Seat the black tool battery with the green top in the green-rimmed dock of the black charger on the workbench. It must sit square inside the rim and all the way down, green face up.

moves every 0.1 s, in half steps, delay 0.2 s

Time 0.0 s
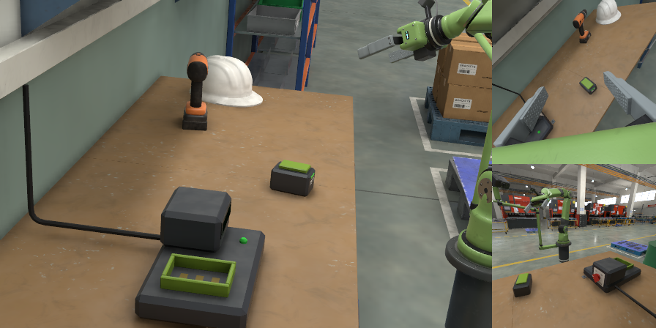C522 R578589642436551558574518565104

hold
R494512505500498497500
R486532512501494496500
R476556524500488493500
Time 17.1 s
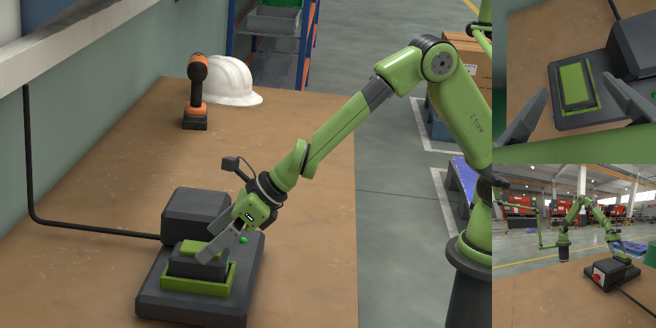C522 R496653533436576508513500599100

R542450495
R533464494
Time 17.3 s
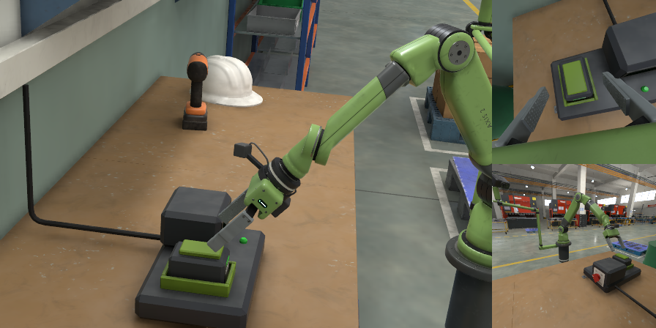C522 R501646533436576508513500599100

R521478498
R511488498
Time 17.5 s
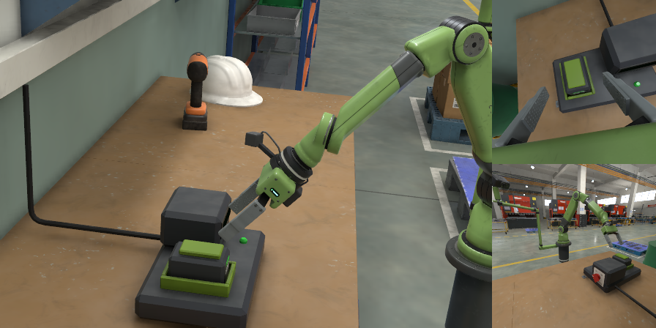C522 R505642532436576508513500599100

hold
hold
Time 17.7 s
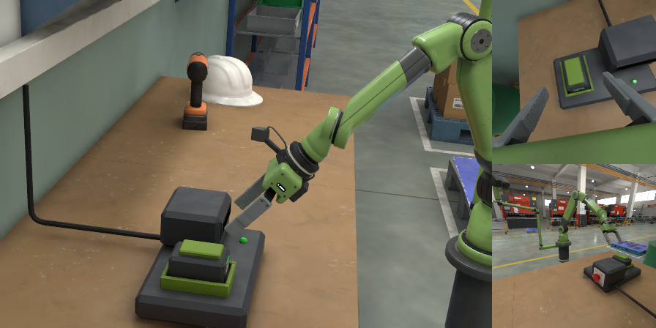C522 R506641532436576508513500599100

hold
hold
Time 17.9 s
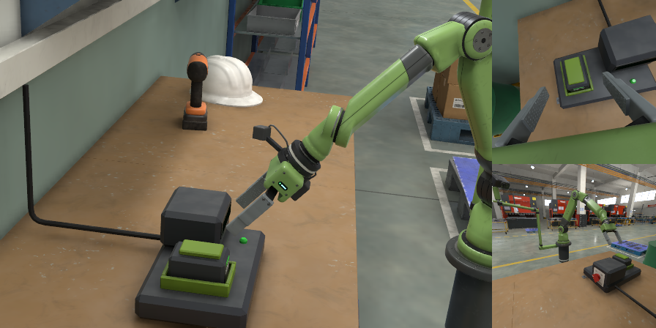C522 R506640532436576509513500599100

hold
hold
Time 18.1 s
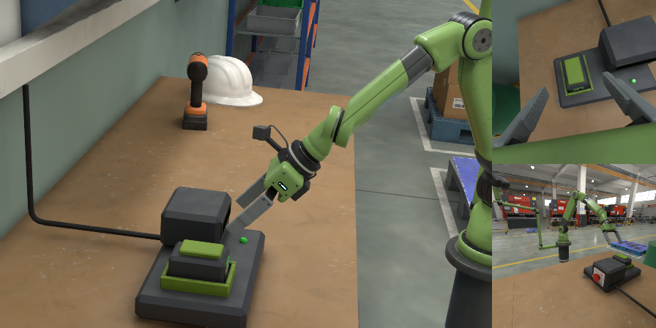C522 R506641532436576509513500599100

hold
hold
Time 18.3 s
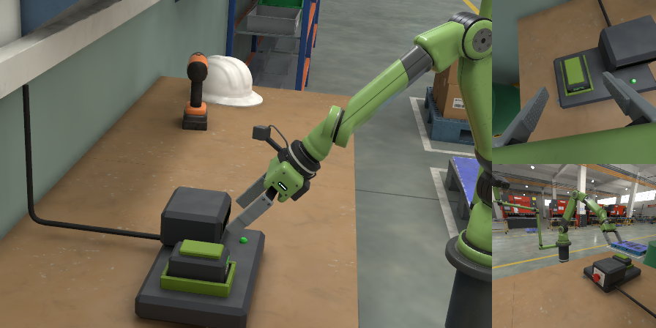C522 R506641532436576509513500599100

hold
hold
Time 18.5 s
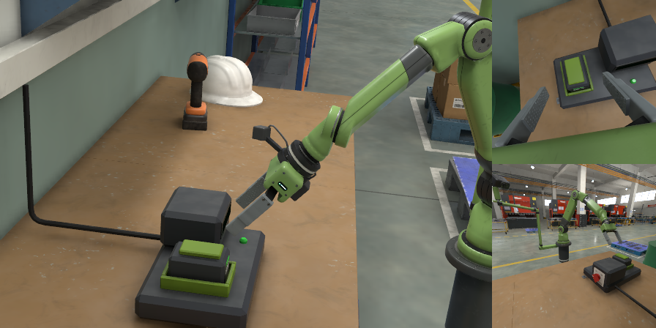C522 R506641532436576509513500599100

done
